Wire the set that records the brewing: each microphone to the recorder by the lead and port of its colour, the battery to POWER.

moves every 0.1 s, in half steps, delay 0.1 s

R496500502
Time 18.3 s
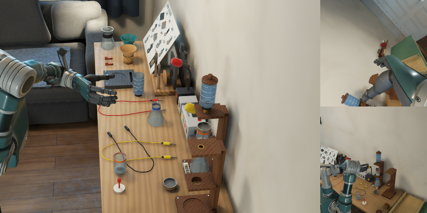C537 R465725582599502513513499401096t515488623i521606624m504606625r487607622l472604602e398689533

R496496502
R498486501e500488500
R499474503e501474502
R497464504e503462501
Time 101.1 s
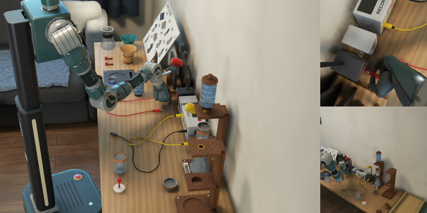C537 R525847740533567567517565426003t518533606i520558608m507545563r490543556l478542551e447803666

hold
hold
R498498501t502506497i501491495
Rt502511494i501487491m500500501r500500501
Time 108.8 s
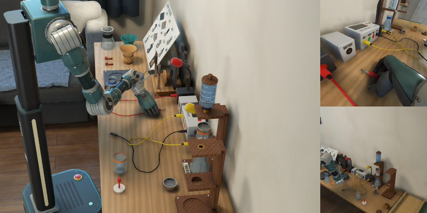C537 R509856717545588514535497407004t518531606i518558608m507543574r490540566l479539560e443805659

R497488499i503487492m500500497r500500497
R498476496t501512494i503487493m500500497r500500497l501501497
R503460479496502500500t501508497i502491496m500500497
R510450457490506498500t500505498i501493497m500500497r500500497l500500498e518492473
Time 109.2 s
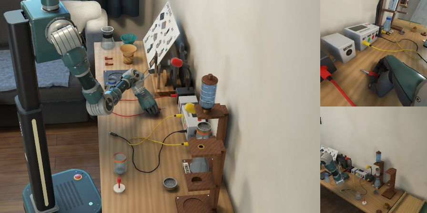C537 R509854716545588514535497407001t518534605i518557607m507544570r490540562l479540556e443805659

R516454437486510498500m500500497r500500497l500500498e521490465
R519466421481514498500t501507496i502491495m500500497l500500498e506496468
R522478413479516499500t501505497i502492496m500500497r500501497l500501498e482506478
R521486412479516499500t501506497m500500497l500501498e467512487
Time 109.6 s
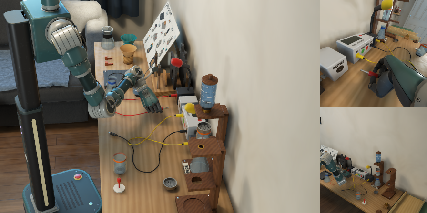C537 R513845703546589502529487405001t518534606i518557608m507544566r491540559l479540553e446803652

R521494412479514499500t501508496i501490494m500501498e462512494
R521502412479514499500t501509495i501489493m500501498r499501499l500501499e471508494
R523514420481514498500t501511494i502487492l500501499e481506498
R525522434484512499500t501510495i502489494r499502499e495504503
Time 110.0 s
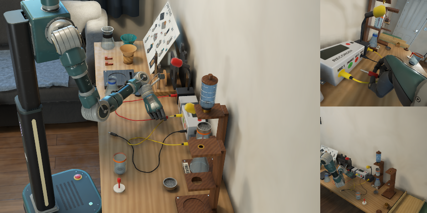C537 R518844683545588484519474405002t518534606i518557608m507544563r490541557l479541552e439806650

R524520463490506498500t501508496i502491495
R522512489t501507497i502492496
R512506501t500505497i501493496
hold
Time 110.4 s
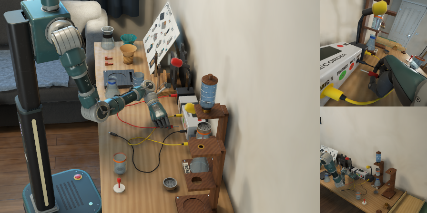C537 R524848673545586475513466407002t518534606i519557608m507545563r490543556l478542551e439806650

R496498502500500500500
hold
R498498501
R503500501499498498500
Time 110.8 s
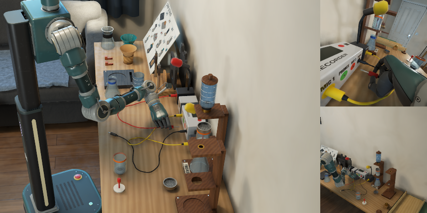C537 R524848673545586475513466407002t518534606i518557608m507545563r490543556l478542551e440806651

R510498502500496496500
R513498505501496493500
R515496504501494493500
R518498505
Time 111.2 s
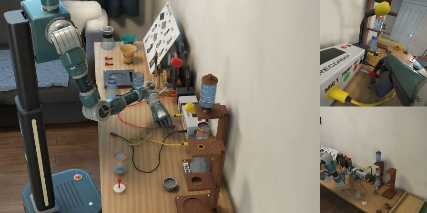C537 R527848674548584477515466407002t518534606i518557608m507545563r490543556l478542551e440805651

R520498504501498497500
R517498503
R513498503
R510498502
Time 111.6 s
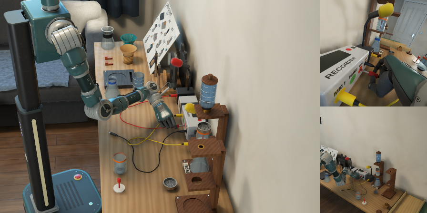C537 R531848674550584478516466407002t518534606i518557608m507545563r490543556l478542551e443805652

R508498503
hold
R500498500
hold
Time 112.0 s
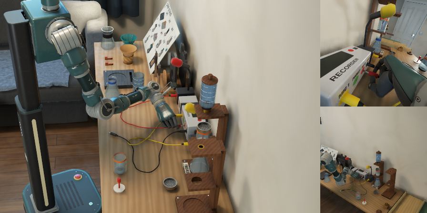C537 R533848675550584478516466407002t518534606i518557608m507545563r490543556l478542551e444804653

hold
Rt501507497i502491495
Rt502512494i503487492m500500501
Rt502513493i503486491
R498500501t501514493i503485491
R504500504
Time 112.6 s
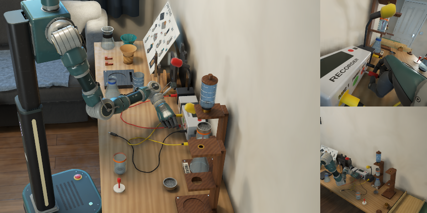C537 R533848675550584478516466407002t518534606i518557608m507545563r490543556l478542551e444804652

R512498507m500500499
R517496507t502515492i503483490
R522496509t503518489i504481487
R522498509t503521487i505478484
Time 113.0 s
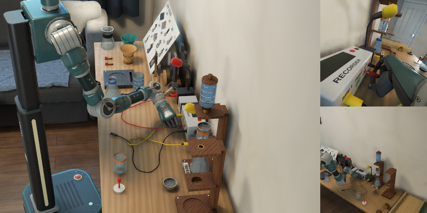C537 R535848675550584478515466407002t518534606i519557608m507545563r490543556l478542551e446804654

R524496508t504523485i506476482
R527496509t504526483i507474479
R524496508t504528480i507472476
R520496508
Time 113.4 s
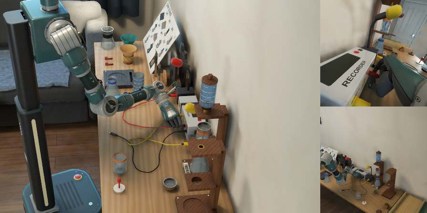C537 R538848676549584477515466407001t518535605i518557608m507545563r490543556l478542551e449802657

hold
hold
R516496505499498498500
hold
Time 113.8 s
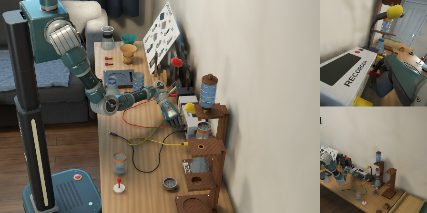C537 R539848676550584478515466407000t516536605i518559608m507545563r490543556l478542551e449802657

hold
R511496504
R505496502
R500496500
R497496499
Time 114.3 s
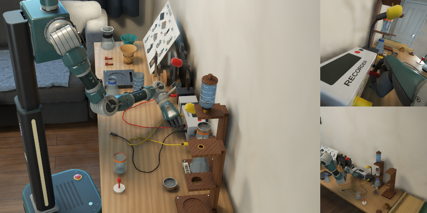C537 R539848676550584478515466407000t517536605i518559608m507545563r490543556l478542551e449802657

R497496499
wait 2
Rt502515491i504483490
Rt500500499i500499500
Rt500499500i500501500
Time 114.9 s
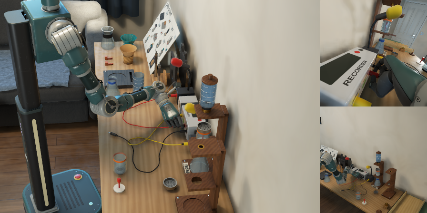C537 R538848676550584478516466407000t518536605i518558608m507545563r490543556l478542551e448803656

Rt500499500i500502500
Rt500498499i500502499
Rt500497500
Rt500492502i499507499m500499504r500499504l501498502
Rt500491503i499506500m500498507l500499502
